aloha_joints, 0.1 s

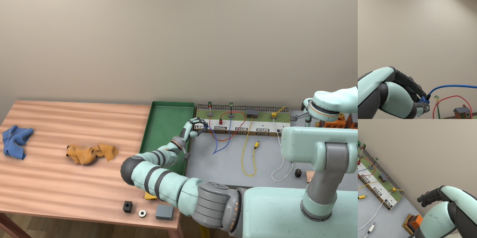R joints 124 52 -90 127 -128 93 -104, 403 -40 327, 0 0 -100, 100 0 0, 81, tips 13 -10 103, 18 89 104, 3 90 105. L joints 45 70 -84 79 48 66 33, 530 308 119, 46 -82 -35, -70 -10 -71, 7, tips 13 -30 104, 18 -49 105, 3 -50 105. Torso joints 274. Camera -347 192 1236, 62 16 -77, 11 -99 -11
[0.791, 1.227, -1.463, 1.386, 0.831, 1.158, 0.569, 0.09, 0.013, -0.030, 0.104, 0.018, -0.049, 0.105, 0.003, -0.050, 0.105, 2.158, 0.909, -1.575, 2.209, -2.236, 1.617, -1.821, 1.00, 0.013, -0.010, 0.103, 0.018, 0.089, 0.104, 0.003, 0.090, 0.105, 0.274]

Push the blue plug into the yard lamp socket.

[0.734, 1.226, -1.403, 1.445, 1.019, 1.116, 0.497, 0.00, 0.015, -0.044, 0.099, 0.017, -0.040, 0.102, 0.004, -0.045, 0.103, 2.158, 0.909, -1.575, 2.208, -2.236, 1.617, -1.821, 1.00, 0.013, -0.010, 0.103, 0.018, 0.089, 0.104, 0.003, 0.090, 0.105, 0.274]
